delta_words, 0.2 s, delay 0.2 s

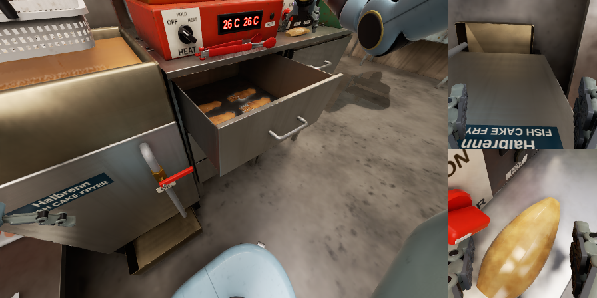R 305 136 774, 30 71 64, 94 -12 -31, 96. L -380 349 57, 0 100 -1, -83 -1 -55, 104. Camera 368, 0 75 66, 100 0 0

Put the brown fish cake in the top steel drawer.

R right 3 down 8 away 5 tipaway 0 L right 0
